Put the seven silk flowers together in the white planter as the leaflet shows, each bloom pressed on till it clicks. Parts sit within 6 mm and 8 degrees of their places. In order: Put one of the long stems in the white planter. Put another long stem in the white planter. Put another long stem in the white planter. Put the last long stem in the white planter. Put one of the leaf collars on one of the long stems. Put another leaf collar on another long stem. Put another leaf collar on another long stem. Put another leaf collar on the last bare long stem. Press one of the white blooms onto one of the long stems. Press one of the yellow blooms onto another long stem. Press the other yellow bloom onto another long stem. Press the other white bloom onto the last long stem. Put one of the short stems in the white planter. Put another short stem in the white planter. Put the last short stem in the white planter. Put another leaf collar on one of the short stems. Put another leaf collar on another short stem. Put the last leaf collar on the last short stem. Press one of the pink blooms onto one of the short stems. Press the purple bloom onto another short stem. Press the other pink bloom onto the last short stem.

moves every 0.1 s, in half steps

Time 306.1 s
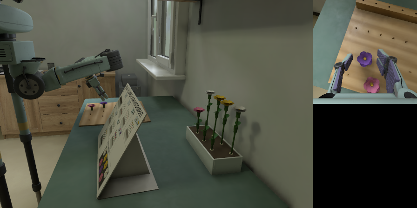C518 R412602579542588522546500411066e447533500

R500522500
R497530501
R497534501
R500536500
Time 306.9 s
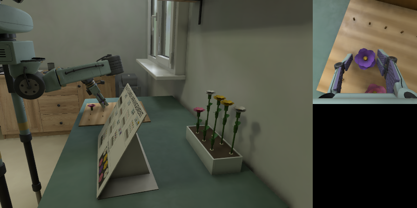C518 R412614580542588522546500411066e447540502

hold
hold
R500500500500500500460
R500500500500500500460
R500500500500500500460
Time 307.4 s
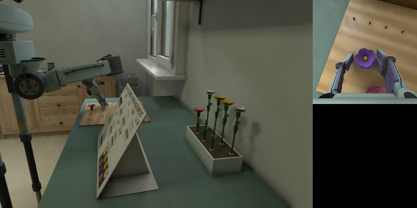C518 R411614580542588522546500411059e447540503

R500500500500500500460
R500500500500500500460
R500500500500500500490
R500500500500500500490
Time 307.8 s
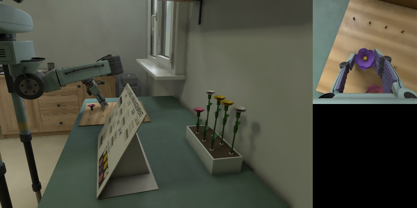C518 R411614580542588522546500411049e447540503

R500500500500500500490
hold
hold
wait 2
R500488500
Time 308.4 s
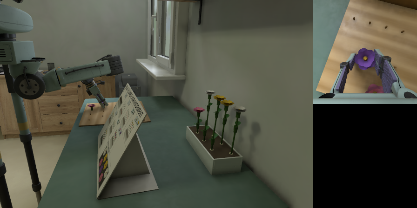C518 R411614580542588522546500411048e447540503

R501474498
R503458497
R510450491
R529456476
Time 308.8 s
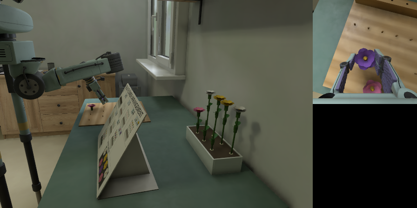C518 R412607579542588522547500411048e448536500

R550462458
R566466445500498500500
R575464435
R578464434500496500500
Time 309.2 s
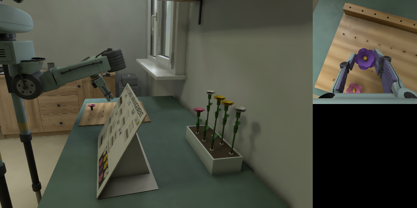C518 R426598568541588523548500412048e453531481

R581462431
R581464433499496502500
R581462431500496500500
R581464433500494500500
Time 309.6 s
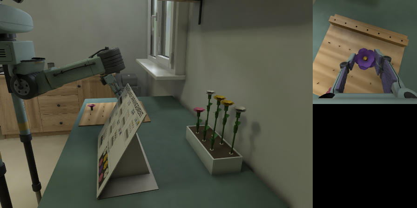C518 R444589553540588524551501414048e455529455

R580464435498494499500
R581464433498494499500
R579464432500494500500
R581462431500494500500
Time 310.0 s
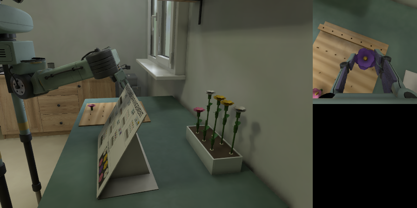C518 R462581538539588526555501416048e451530433

R579464432500494500500
R577464436500494500500
R575466437500494500500
R562476437500494500500
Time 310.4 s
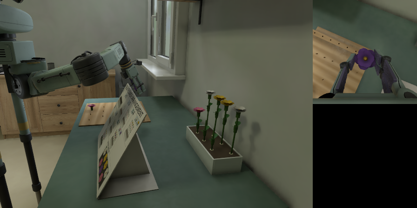C518 R478574524537589528559501419048e445532418

R552488436498494499500
R552496425498494499500
R556498412500494500500
R558500406500494500500e465536443
